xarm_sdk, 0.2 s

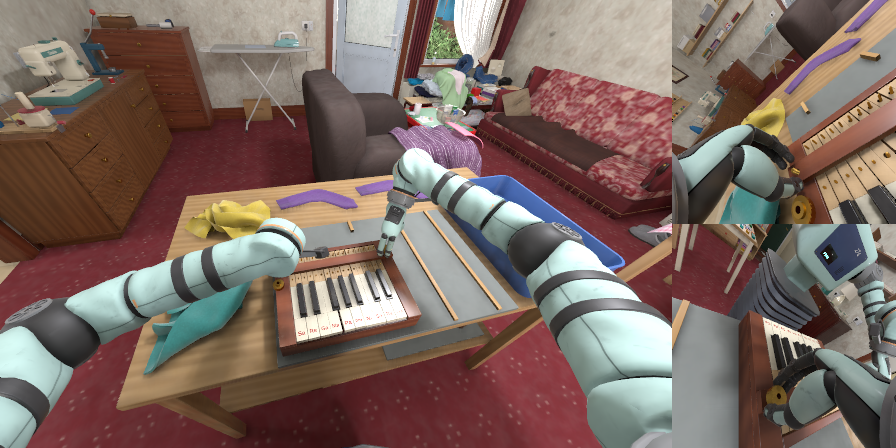R 534 -244 90, 1 0 -100, -73 68 0, 22, tips 12 21 104, 20 55 106, 5 56 105. L 525 24 89, 0 0 -100, -96 -27 0, 20, tips 13 -24 105, 20 -56 106, 5 -57 105. Base. Head -12 33. Camera 174 -19 548, 70 -17 -69, -20 -98 4
right.set_servo_cartesian([533.7, -244.0, 89.9, -179.9, 0.4, -133.2])
right.set_gripper_position(232)
right.move_thumb(12.3, 21.3, 104.4)
right.move_index(20.2, 55.4, 105.7)
right.move_middle(5.2, 56.4, 105.2)
left.set_servo_cartesian([524.5, 24.0, 89.3, -179.8, -0.1, -74.3])
left.set_gripper_position(209)
left.move_thumb(12.9, -23.7, 104.8)
left.move_index(19.7, -55.6, 105.8)
left.move_middle(5.2, -56.7, 105.3)
base.move(0.0, 0.0, 0.0)
head.move(-12.0, 33.4)

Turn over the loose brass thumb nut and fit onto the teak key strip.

right.set_servo_cartesian([534.1, -244.6, 90.0, -180.0, 0.3, -136.2])
right.set_gripper_position(177)
right.move_thumb(13.3, 24.3, 103.3)
right.move_index(20.2, 52.4, 104.7)
right.move_middle(5.2, 55.4, 104.2)
left.set_servo_cartesian([525.0, 24.4, 89.6, -179.8, 0.0, -77.3])
left.set_gripper_position(129)
left.move_thumb(12.9, -31.7, 102.8)
left.move_index(19.7, -50.6, 104.8)
left.move_middle(5.2, -52.7, 104.3)
head.move(-11.9, 33.5)
